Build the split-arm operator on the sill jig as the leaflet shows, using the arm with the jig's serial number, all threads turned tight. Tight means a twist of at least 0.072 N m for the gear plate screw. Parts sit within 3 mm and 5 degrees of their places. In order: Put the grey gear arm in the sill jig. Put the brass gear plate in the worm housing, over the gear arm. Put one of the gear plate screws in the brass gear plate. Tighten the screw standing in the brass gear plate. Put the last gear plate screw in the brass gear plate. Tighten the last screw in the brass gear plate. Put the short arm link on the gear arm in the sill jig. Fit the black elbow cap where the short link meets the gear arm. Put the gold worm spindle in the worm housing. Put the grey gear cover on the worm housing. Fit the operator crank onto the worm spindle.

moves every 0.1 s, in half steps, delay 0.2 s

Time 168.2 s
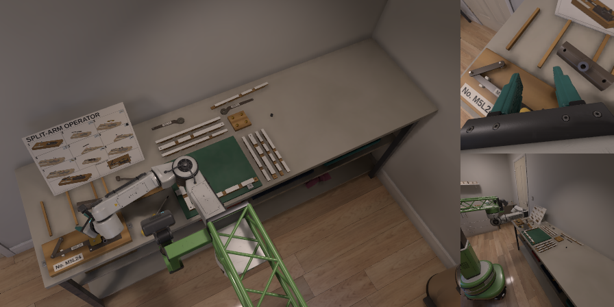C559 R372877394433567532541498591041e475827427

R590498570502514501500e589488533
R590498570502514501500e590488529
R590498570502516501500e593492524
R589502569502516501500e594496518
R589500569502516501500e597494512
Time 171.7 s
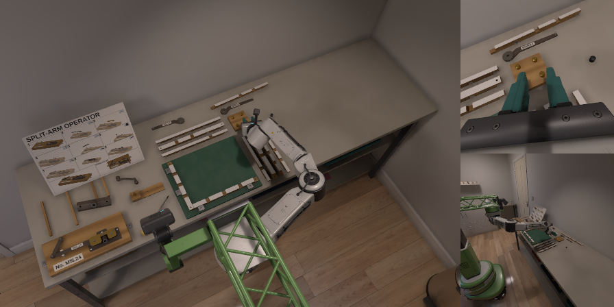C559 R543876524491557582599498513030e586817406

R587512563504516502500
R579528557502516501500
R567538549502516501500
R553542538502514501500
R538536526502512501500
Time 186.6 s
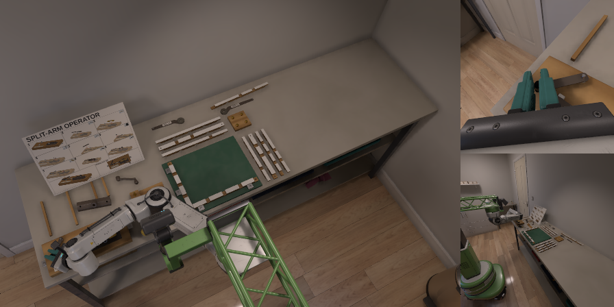C559 R337886361419553527532500595013e447846400

hold
R500516500
R500506500
R500498500
R500492500
R500490500
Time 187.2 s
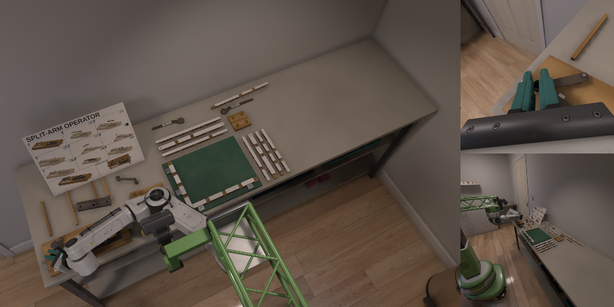C559 R337887361420554527532500595013e446846400

hold
hold
R500500500
R500506500500500500511
hold
hold
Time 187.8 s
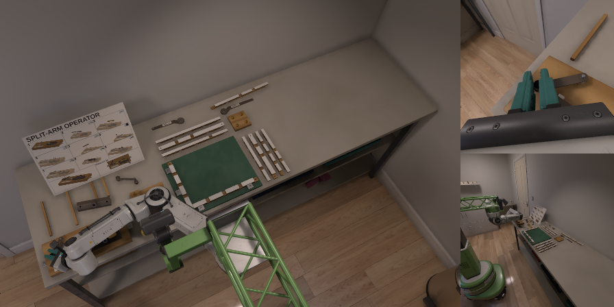C559 R337887361420554526532500595013e446845400

hold
R500496500
R500478500
R501456498
R501446498
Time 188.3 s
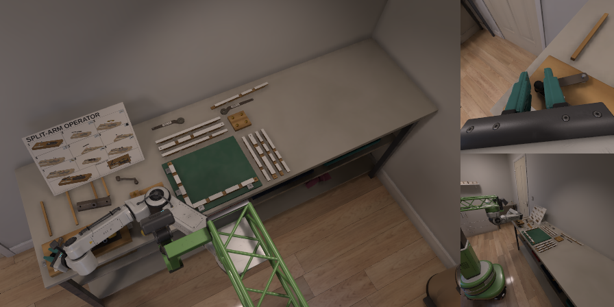C559 R337885361420555526532500595024e446845400

R500450500
R500470500
hold
hold
hold
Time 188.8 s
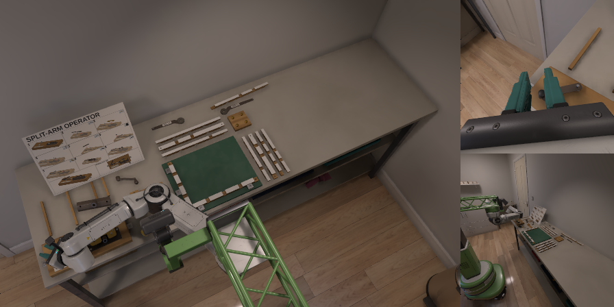C559 R337876361420555526532500595024e446840401

hold
hold
R502500501
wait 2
R500500500
hold
B499500500
R500500500 B491496500
B478489500
B465484500
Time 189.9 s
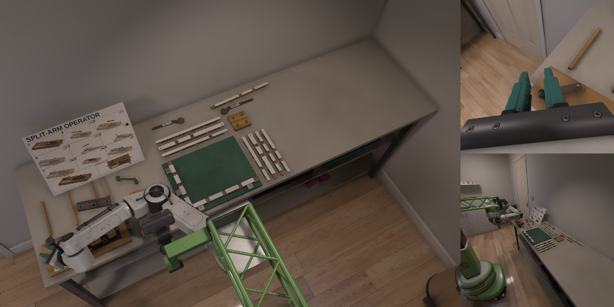C559 R337876361420555526532500595024e447840400

B459482500
B462483499
B472486499
B486493500
hold
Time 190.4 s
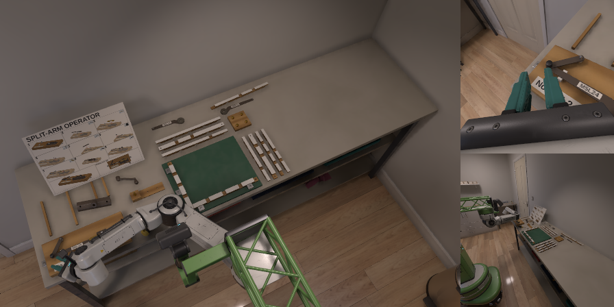C559 R354876348420554527532500595024e463840387

hold
hold
hold
hold
R515500523495506493497
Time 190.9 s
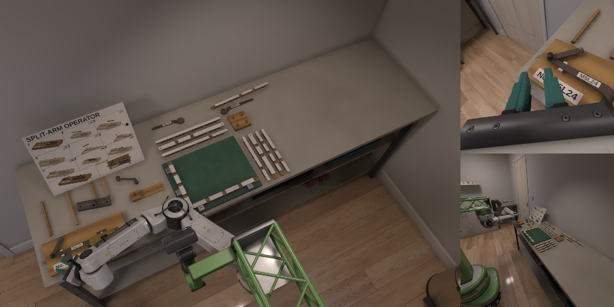C559 R355876347420555527532500595024e464840387

R530502546488512487497
R545504571484518483500
R554508580480520477500
R558506589479522474500
R560504590479522474500
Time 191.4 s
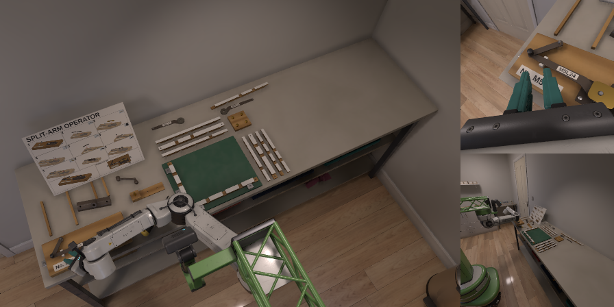C559 R365877362433569528545507589021e470840394

R560504590478524476500
R561504588478524476500
R561506588479522474500
R562504587479522474500
R560504586479524474500
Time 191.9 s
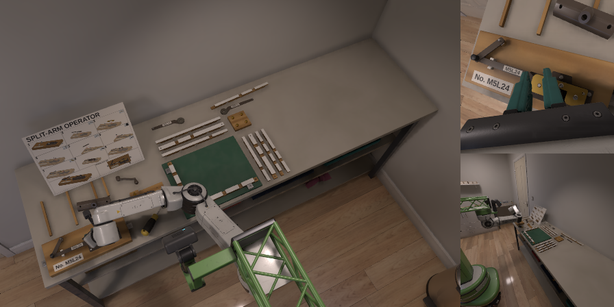C559 R380878384454585526562510578021e481839403

R560502586479524474500
R560502586478522476500
R560502586478522476500
R560504586479522474500
R559504583481522475500
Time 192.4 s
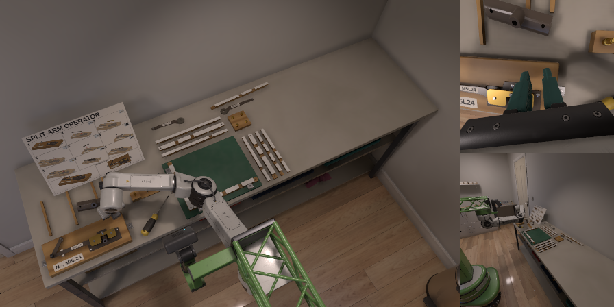C559 R397879409482598513580507559021e489837409

R556508580483520480500
R549512571486516484500
R540514558488512487500
R530512544494508490500
R518508527
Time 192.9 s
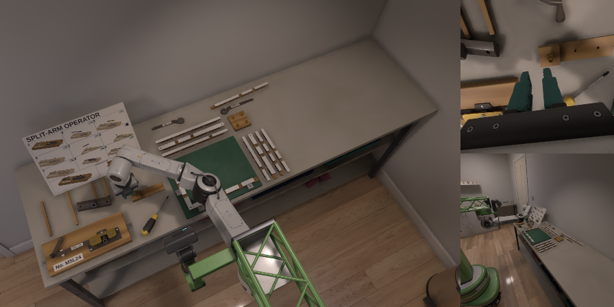C559 R410882427498600500589501546021e491835410

hold
R500500500500500500500
hold
hold
hold
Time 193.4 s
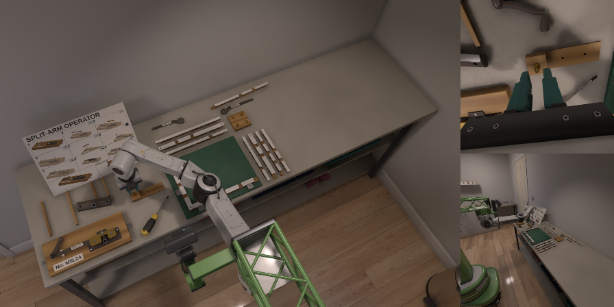C559 R412883429500600500589500545021e491835410

hold
R500514500
R500528500
R500534500
R500528500
R500526500
R501524498
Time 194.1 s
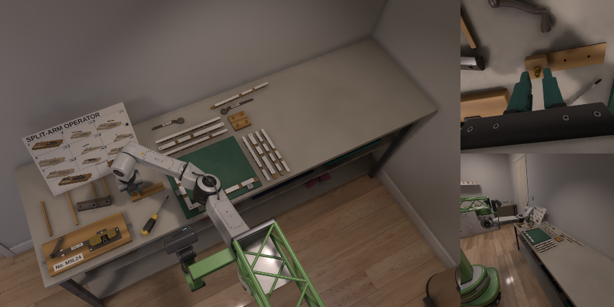C559 R411888429500600500589500545021e491838410

R501514498
hold
hold
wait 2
R500498500
hold
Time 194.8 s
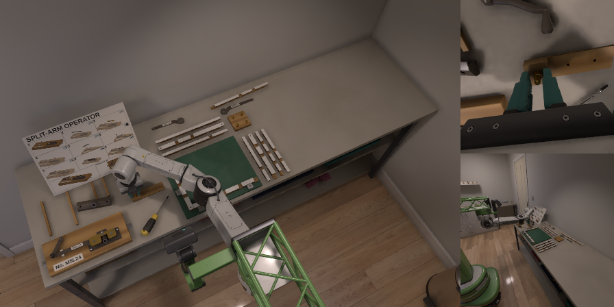C559 R411892429500600500589500545021e492840410

R500498500
hold
hold
R500498500500500500479
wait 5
R501486498
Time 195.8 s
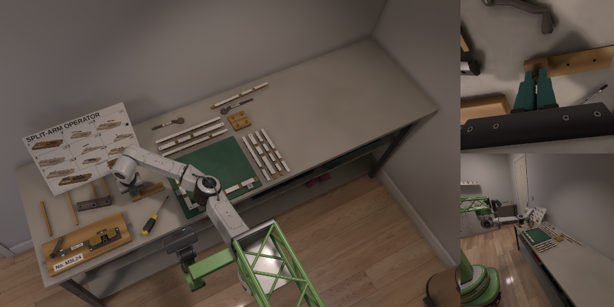C559 R411892429500600500589500545007e491839410

R501462498
R501436498
R499418497502500501500
R495416482507500504500
R488428456514500507500
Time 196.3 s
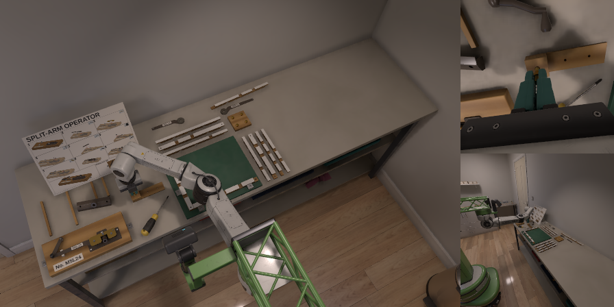C559 R411883429500600500589500545007e491833411

R483454431523500512500
R477480415529500514500
R478498409530500515500
R476502405532500516500
R476500405532500516500e470512483
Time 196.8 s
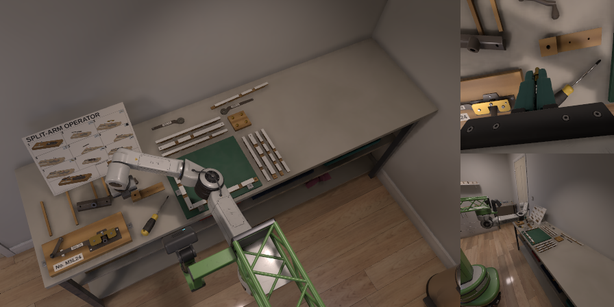C559 R407870411489597522589500545007e493829412

R476498405532500516500
R475498407532500516500e452480471
R476496405532500516500e444452463
R476498405530500515500e437438451
R478498404530500515500e428434438
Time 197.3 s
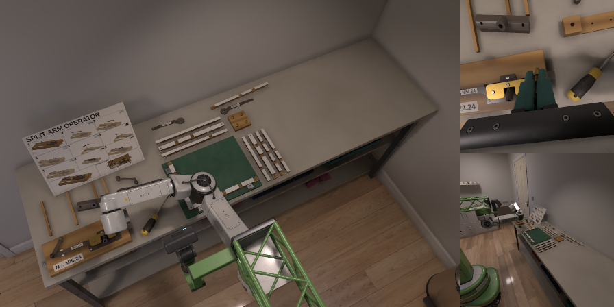C559 R400870386475583549589500545007e482825405

R478508413530500515500e428442429
R478516428527500513500e434454427
R481536457518500509500e452488445
R487544487509500504500
R494536504
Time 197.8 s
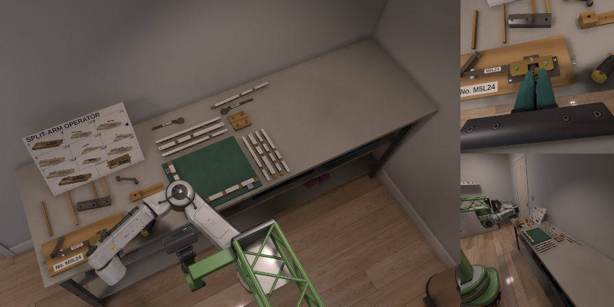C559 R394874367466565568589500545007e465813388

hold
hold
hold
R497508505
R495514511498500499500
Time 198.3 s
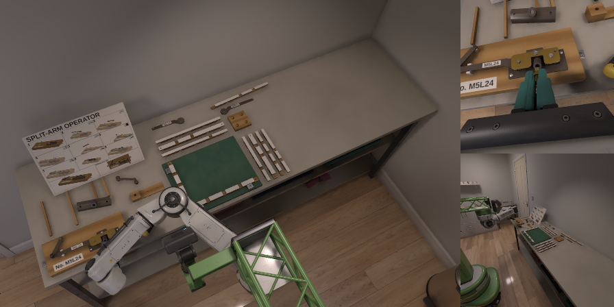C559 R393879367465564568589500545007e464816388

R493514514
R494510513
R495508511
R496508509
R495510511
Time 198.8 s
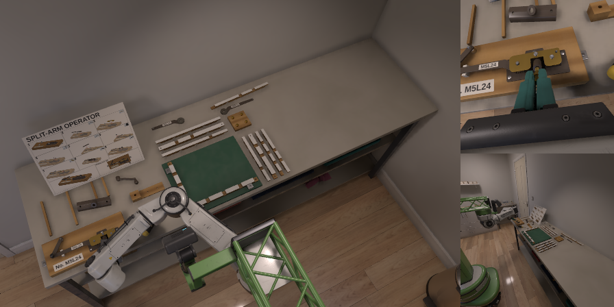C559 R392882370466565568589500545007e465818389

R495510511
R496506507
hold
hold
R498502504
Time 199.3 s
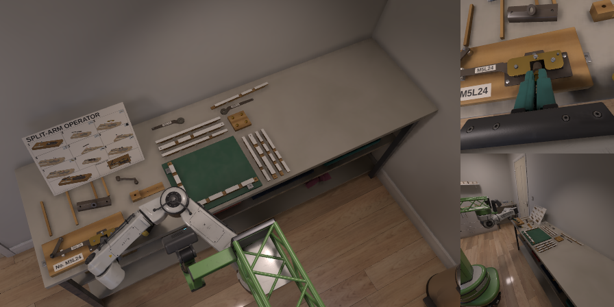C559 R391884372466565568589500545007e465819389

R496506507
R496510509
R496510509
R494512513
R492516516
